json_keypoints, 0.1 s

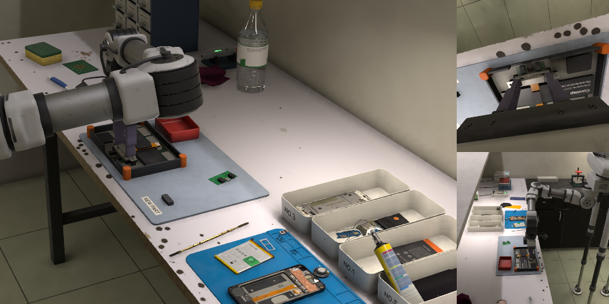R 626 317 837, 0 -1 -100, -9 100 -1, 50. Camera 205 -1070 1596, 38 80 -47, 91 -41 5
{"arm": {"points": [626.1, 317.7, 957.3, 629.1, 282.0, 837.6, 622.7, 351.6, 837.1]}}

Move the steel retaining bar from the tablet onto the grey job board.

{"arm": {"points": [626.1, 317.6, 957.4, 628.4, 290.6, 837.5, 623.5, 343.1, 837.2]}}
